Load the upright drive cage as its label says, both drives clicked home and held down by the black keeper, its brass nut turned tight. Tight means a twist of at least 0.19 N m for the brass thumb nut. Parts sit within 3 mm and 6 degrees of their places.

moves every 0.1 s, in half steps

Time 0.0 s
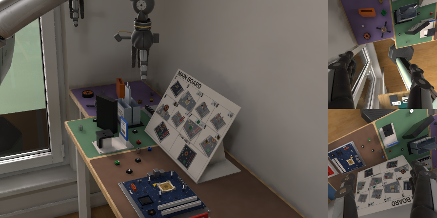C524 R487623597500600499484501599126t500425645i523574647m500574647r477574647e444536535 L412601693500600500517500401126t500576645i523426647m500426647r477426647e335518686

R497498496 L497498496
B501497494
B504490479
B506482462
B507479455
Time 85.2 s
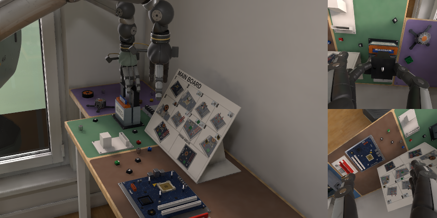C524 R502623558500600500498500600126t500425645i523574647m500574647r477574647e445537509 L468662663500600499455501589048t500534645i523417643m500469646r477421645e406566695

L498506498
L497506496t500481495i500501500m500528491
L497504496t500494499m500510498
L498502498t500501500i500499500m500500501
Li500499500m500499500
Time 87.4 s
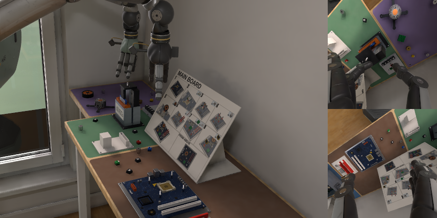C524 R502623558500600500498500600126t500425645i523574647m500574647r477574647e445537509 L472652678499600499533501594045t500532645i523401633m500470647r477402633e403562696

L514532567502608500500t500499500m500501500e517500492
L514542565500608498500t500498500i500496496m500503500e519504492
L514548565500608498500t500488498i500498498m500518496r500498498e523510491
L514554565500608498500t500498500i500496496m500502500r500496496e528512488
L513558563500604498500t500496499m500505499
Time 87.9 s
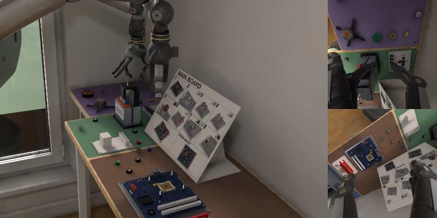C524 R502623558500600500498500600126t500425645i523574647m500574647r477574647e445537509 L476664697499600499598501522029t500527644i523403634m500480645r477403634e407563694

L513568561502600498500t500502501m500493502r500498498e534538489
L515584560501602496500e535562491
L511592553500590498500e538574488
L508586537500564498500e535576482
L504570520500538498500e525566484
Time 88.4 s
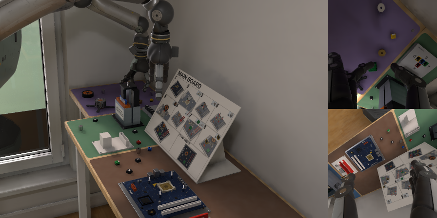C524 R502623558500600500498500600126t500425645i523574647m500574647r477574647e445537509 L479687712499600499582501443038t500529645i523402634m500473647r477405635e416578690

L499546504502516498500e512548491
L497522496e507526496
L496506499r500495496e505512495
hold
Lr500496497
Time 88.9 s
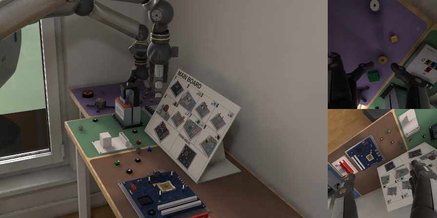C524 R502623558500600500498500600126t500425645i523574647m500574647r477574647e445537509 L479694713500600500578500437038t500529645i523402634m500473647r477402634e417584690

Lr500496496
L497502496r500496497
L497512495
L497522495e512526491
L497528496e512534489
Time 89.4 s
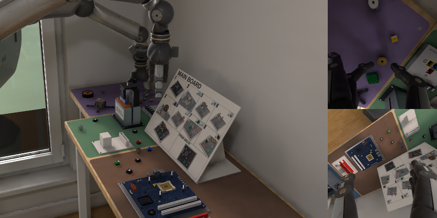C524 R502623558500600500498500600126t500425645i523574647m500574647r477574647e445537509 L479697713500600500578500437038t500529645i523402634m500473647r477398629e418587689

L495528497t500496500m500504500
L497518496t500495500m500505500
L498508498t500495500m500505500
L498502498t500495500m500505500
Lt500495500m500505500
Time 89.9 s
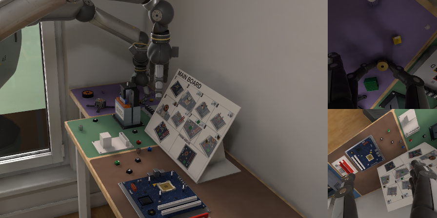C524 R502623558500600500498500600126t500425645i523574647m500574647r477574647e445537509 L479702713500600500578500438030t500525645i523402634m500478647r477398629e419590688

Lt500495500m500505500
Lt500495500m500505500
Lt500499500m500501500
Lt500496498i500496496m500508497r500502501
Lt500492497i500499499m500514495r500506505
Lt500489496i500503502m500517493r500506505
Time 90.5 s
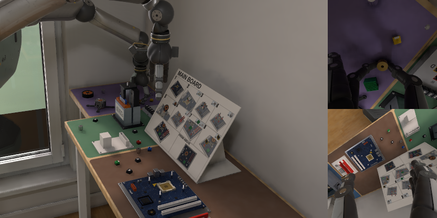C524 R502623558500600500498500600126t500425645i523574647m500574647r477574647e445537509 L479702713500600500578500438021t500520645i523403634m500482646r477400631e419590688

L497490496i500505504r500506505
L495480497t500489496i500505503m500516494r500506505
L495458497500496500500i500502502r500507505
L495434495500492500500i500502501r500507504
L496410489500476500500r500507504
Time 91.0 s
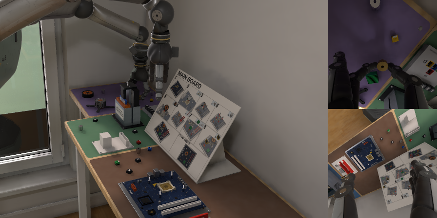C524 R502623558500600500498500600126t500425645i523574647m500574647r477574647e445537509 L479694713500600500580500440020t500520645i523411640m500482646r477409638e416586691

L494392479500450500500r500507504
L491388467500424500500i500503502r500507504
L488400462500406502500i500505503r500507504
L489416457500396502500r500507504
L491432455500394502500e494474501
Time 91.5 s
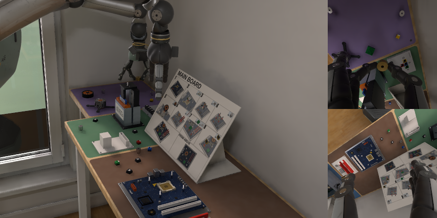C524 R502623558500600500498500600126t500425645i523574647m500574647r477574647e445537509 L477668704500600500600500507020t500520645i523415642m500482646r477419644e407577696

L489444455498392500500e496462499
L489452457498392500500e499460496
L487458456500390500500e501470496
L489462455500390502500e503478495
L487468456498390502500e503480495
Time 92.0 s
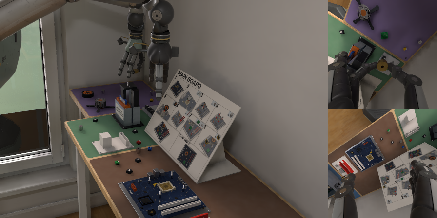C524 R502623558500600500498500600126t500425645i523574647m500574647r477574647e445537509 L475655693500600501546499589020t500520645i523416643m500482646r477422645e403569697

L489472455498388500500e503482495
L489476457500390500500e503482495
L489478455500390500500e505484495
L489480455500390500500e507488494
L489484455500390500500e511486492
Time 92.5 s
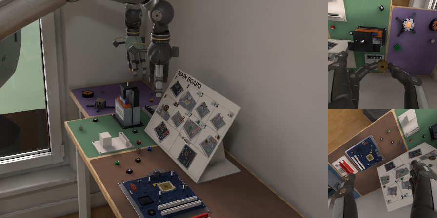C524 R502623558500600500498500600126t500425645i523574647m500574647r477574647e445537509 L473649681500600500446500584020t500520645i523416643m500482646r477422645e403564696

L489488455498390500500e507490494
L489492455498390500500e511496494
L489496455500390500500e509492494
L489500457500392500500e511488492
L489506459498398500500e511496494
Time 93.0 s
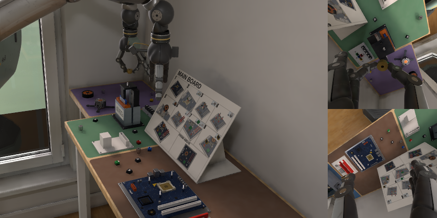C524 R502623558500600500498500600126t500425645i523574647m500574647r477574647e445537509 L471648670500600500400500498020t500520645i523416643m500482646r477422645e404562695

L490512463498412500500e513506495
L492518473500436500500e512510498
L495522487500466500500e508508498
L497518495500486500500
hold
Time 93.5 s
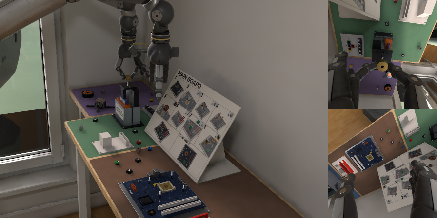C524 R502623558500600500498500600126t500425645i523574647m500574647r477574647e445537509 L470653664499600500413499450020t500520645i523416643m500482646r477422645e406563695

hold
hold
L497498496
L497502496
L498504498
L498504498502500498500
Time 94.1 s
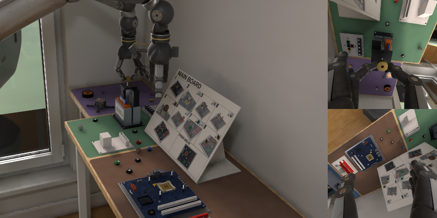C524 R502623558500600500498500600126t500425645i523574647m500574647r477574647e445537509 L470654664499600500413499450020t500520645i523416643m500482646r477422645e406564695

L498504498
L497506496
L497506496
L500506498
L500506498
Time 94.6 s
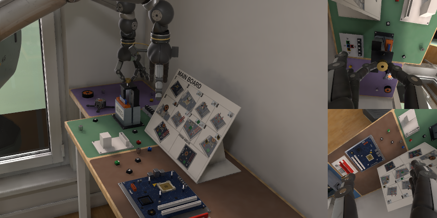C524 R502623558500600500498500600126t500425645i523574647m500574647r477574647e445537509 L470657664500600500413500450020t500520645i523416643m500482646r477422645e406565695

L498506498
L497506496
L497506496
L497504496
hold
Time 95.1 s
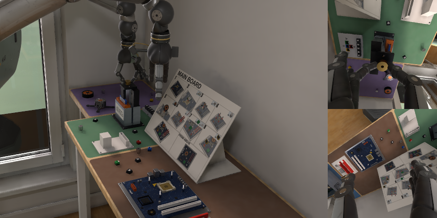C524 R502623558500600500498500600126t500425645i523574647m500574647r477574647e445537509 L469659664500600501413500450020t500520644i523416643m500482646r477422645e406566695

hold
L499496496498528500500
L500496498498560500500
L500498498500588500500e511490492
L500498498500606500500
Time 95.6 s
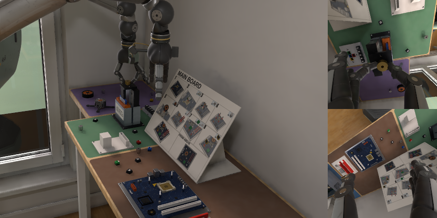C524 R502623558500600500498500600126t500425645i523574647m500574647r477574647e445537509 L470659664500600500401500488020t500520645i523416643m500482646r477422645e407565695

L499498496500612500500
L499498496500614500500e507490494
L500498498500614500500
L500498498500614500500
L497498496500614500500e507488492
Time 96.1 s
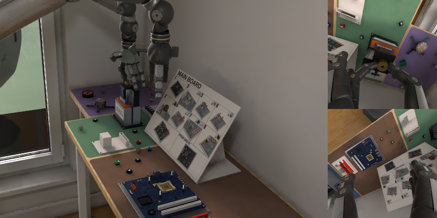C524 R502623558500600500498500600126t500425645i523574647m500574647r477574647e445537509 L470659664500600500441500581020t500520645i523416643m500482646r477422645e407563694

L497498496500616500500
L498498498500614500500
L498498498500614500500
L498498498502616498500
L496498499500614498500
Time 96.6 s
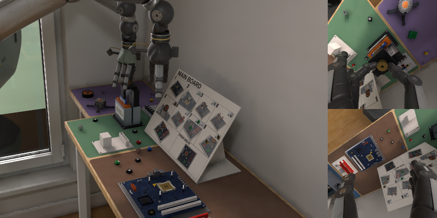C524 R502623558500600500498500600126t500425645i523574647m500574647r477574647e445537509 L470659664500600500543500590020t500520644i523416643m500482646r477422645e407561693

L496498499500614500500
L498498498500616500500
L497498496502616500500e506506499
L496498499502614500500
L496498499500614500500
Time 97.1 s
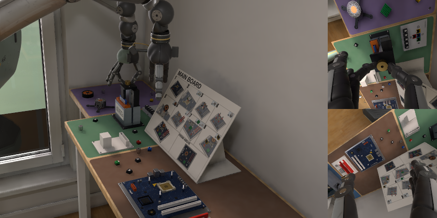C524 R502623558500600500498500600126t500425645i523574647m500574647r477574647e445537509 L470659664500600500600500505020t500520644i523416643m500482646r477422645e407561693

L496498499500616500500
L496498499500616500500
L496498499500614500500
L496498499500614500500
L498498498500616500500e504504499
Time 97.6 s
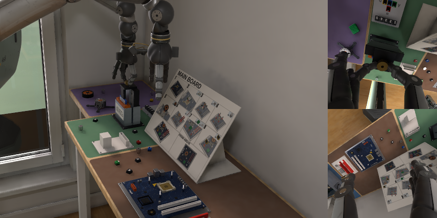C524 R502623558500600500498500600126t500425645i523574647m500574647r477574647e445537509 L469659664500600500551500414020t500520644i523416643m500482646r477422645e407560693

L498498498500614500500
L498498498498612500500t500492498i500501500m500512496
L498498498498596500500t500497499m500504499
L498498498500570500500t500501500i500499500m500499500
L498496498500510498500i500499500
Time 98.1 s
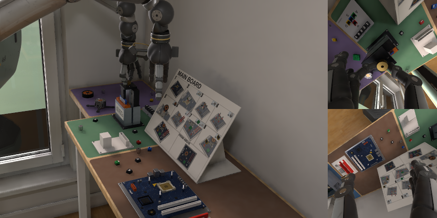C524 R502623558500600500498500600126t500425645i523574647m500574647r477574647e445537509 L469659664499600500463500407022t500521645i523416643m500481647r477422645e407560693

L496494499500454500500t500501500m500499500
L496494499500414500500t500501500
L498496498500392500500t500503500m500497500
L497498496500384500500t500507500i500494496m500494500r500492496e506506499
L497498496502382500500t500508500i500488491m500494500r500486492
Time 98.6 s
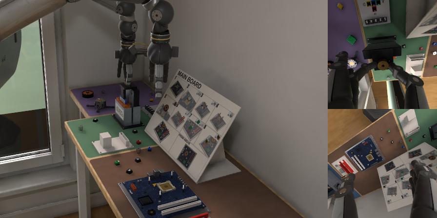C524 R502623558500600500498500600126t500425645i523574647m500574647r477574647e445537509 L469658664499600499539500408028t500524645i523416643m500478647r477421645e406562694

L499498496502382500500t500505500i500487491r500483489
L497498496500382500500t500502500i500487490r500484489
L499498496500382500500i500491493r500488491e504504499
L500498498500382500500i500494495r500492494
L502496498502380500500r500496496
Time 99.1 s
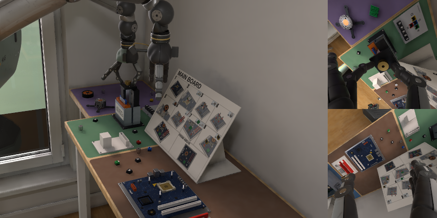C524 R502623558500600500498500600126t500425645i523574647m500574647r477574647e445537509 L469659664500600500600500494037t500529645i523399631m500474647r477400631e406565695

L500498498500382500500
L500498498500382500500e504504499
L500498498500382500500r500498498
L500498498500382500500r500498498
L500498498500382500500
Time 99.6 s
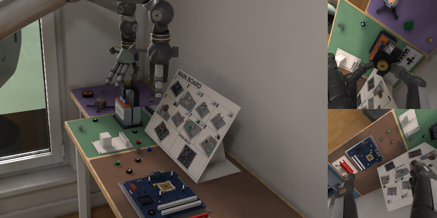C524 R502623558500600500498500600126t500425645i523574647m500574647r477574647e445537509 L470659664500600500549500587037t500529645i523398629m500474647r477402633e406567695

L500498500500382500500e507502496
L500498500500382500500r500498498e507492494
L500496498500384500500e507490494
L498498498500382500500
L498496498500382500500
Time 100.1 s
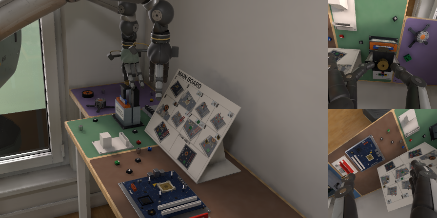C524 R502623558500600500498500600126t500425645i523574647m500574647r477574647e445537509 L470659664500600500444500583037t500529645i523398629m500474647r477404635e407567695

L496498499500382500500t500498500m500502500r500493494e502502500
L496498499500382500500t500495500m500505500e505490495
L496496499500380500500t500495500
L496496499500380500500t500495500m500505500e505502497
L496498499500384500500t500495500m500505500
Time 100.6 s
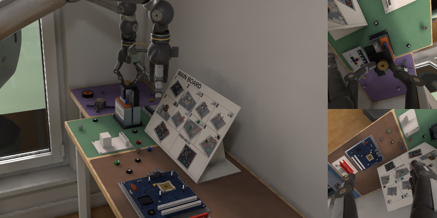C524 R502623558500600500498500600126t500425645i523574647m500574647r477574647e445537509 L470658665500600500401500485029t500524645i523398629m500478647r477398630e406567695

L497498496500404500500t500495500m500505500r500499499
L495498497500426500500t500495500m500505500
L498498498500458500500t500499500m500501500
L498498498500486500500t500496498i500501501m500507497r500500499
Lt500492497i500505504m500513495r500503502
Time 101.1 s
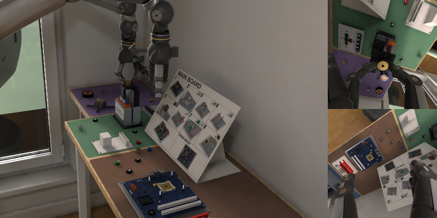C524 R502623558500600500498500600126t500425645i523574647m500574647r477574647e445537509 L469658665499600500424499435023t500522645i523398629m500482647r477399631e406569696

Lt500489496i500506505m500517493r500506505
L498498498502504500500i500506505m500516494r500506505e507490494
L497496496502530500500t500489496i500506505r500505504
L499496496500560500500i500506505r500504503
L500498498500588500500i500507505
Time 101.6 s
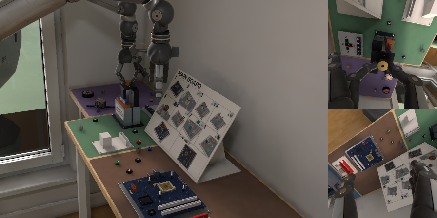C524 R502623558500600500498500600126t500425645i523574647m500574647r477574647e445537509 L470659665499600500412500453020t500521645i523406636m500483646r477408638e406567695

L500498498500608500500r500503502e507490494
L500498498500616500500
L500496498500618500500i500504502m500516494
L500498498500620500500e507492494
L499498496500618500500i500504502r500501500
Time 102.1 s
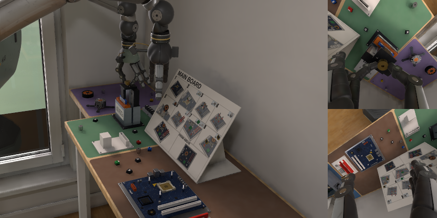C524 R502623558500600500498500600126t500425645i523574647m500574647r477574647e445537509 L470659664500600500416500555020t500521645i523413641m500483646r477411640e407565695

L499498496500618500500i500505503
L497498496500618500500i500505503r500502501e505488495
L497498496500618500500r500505502
L497498496500618500500
L497498496500618500500r500505503e505488495
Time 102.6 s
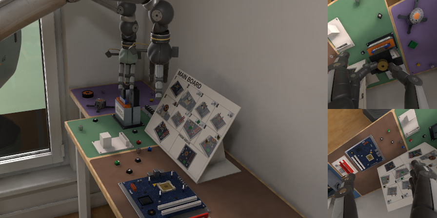C524 R502623558500600500498500600126t500425645i523574647m500574647r477574647e445537509 L470659664500600500512500599020t500520644i523419644m500483646r477417642e407563694

L496498499500618500500r500506503
L496498499500620500500
L496498499500618500500r500503501e503488495
L496498499500620500500t500490497r500502500
L496498499500618500500
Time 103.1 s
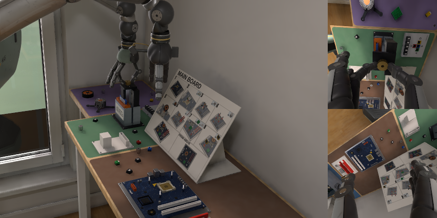C524 R502623558500600500498500600126t500425645i523574647m500574647r477574647e445537509 L470659664499600500594501533020t500520644i523419644m500483646r477422645e407560693

L496498499500618498500e502504500
L494498499500620498500
L494498499500618500500
L496498499500620500500e504502499
L496498501500620500500
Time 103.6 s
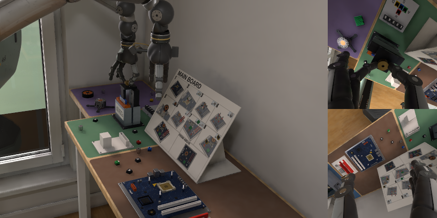C524 R502623558500600500498500600126t500425645i523574647m500574647r477574647e445537509 L469659664499600500571500430020t500521645i523419644m500483646r477423645e407560694

L496498501500620500500
L498498498500620500500
L498498498500614500500t500492498m500512496
L498498498500598498500t500497499m500504499
L498498498500572498500t500501500m500499500
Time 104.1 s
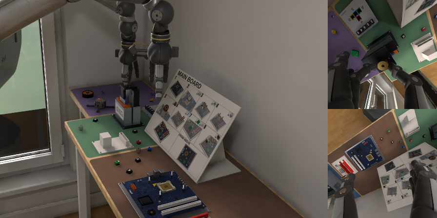C524 R502623558500600500498500600126t500425645i523574647m500574647r477574647e445537509 L469659665500600500474500403021t500521645i523419644m500483647r477423645e407560693

L498498498500514500500e504510501
L498498498500456500500t500501500
L498498498500414500500t500501500m500500499
L495498497500392500500t500504500i500497499m500497500r500497499
L497496496500382500500t500508500i500491495m500492500r500490495e504508499
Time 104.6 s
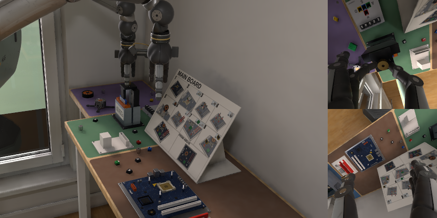C524 R502623558500600500498500600126t500425645i523574647m500574647r477574647e445537509 L469659664500600500517500401025t500524645i523418644m500481646r477422645e406563695

L497496496500380500500t500508500i500489493r500486493
L499496496502382500500t500504500r500483490
L499498496500382500500t500501500i500487490r500485490e507502496
L499500496500382500500t500499500i500487490r500489492
L499498496500380500500r500493494e507500496
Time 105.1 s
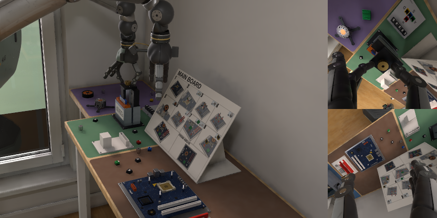C524 R502623558500600500498500600126t500425645i523574647m500574647r477574647e445537509 L469659664500600500592500462038t500530645i523408638m500474647r477404634e406564695

L499498496500382500500t500499500r500496496
L502496498500380500500i500496496
L500498498500382500500r500498499
L500498498502382500500i500498498e507504496
L500498498500382500500
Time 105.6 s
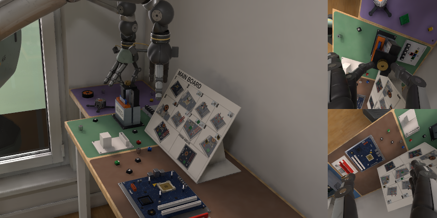C524 R502623558500600500498500600126t500425645i523574647m500574647r477574647e445537509 L470659664500600500567500574038t500529645i523401632m500474647r477397629e407566695

L500498498500384500500i500498498
L498498500500382500500i500496496e507506496
L500498500500382500500
L500498498500382500500i500497498e507502496
L498498498500382500500
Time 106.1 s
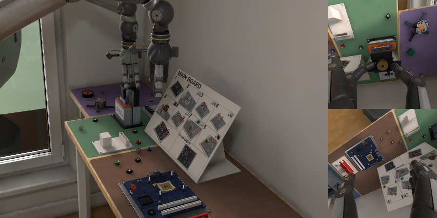C524 R502623558500600500498500600126t500425645i523574647m500574647r477574647e445537509 L470659664500600500464500593038t500529645i523401632m500474647r477397629e407568695

L498496498500380500500i500496496e505500497
L496498499500382500500t500498500i500498498m500502500e505488495
L498496498500384500500t500495500i500498498m500505500
L496496499500384500500t500495500e502502500
L496498499500382500500t500495500m500505500
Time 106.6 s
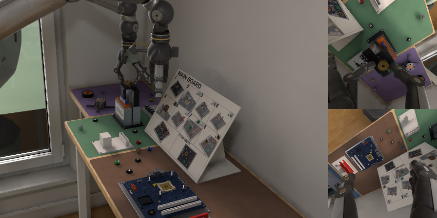C524 R502623558500600500498500600126t500425645i523574647m500574647r477574647e445537509 L470659664500600500400500509031t500526645i523398629m500477647r477397629e407567695

L496498499500384500500t500495500m500505500
L496498499500402500500t500495500m500505500e502504500
L496498499502424500500t500495500m500505500
L497496496502456500500t500500499m500505500
Lt500497499m500503499
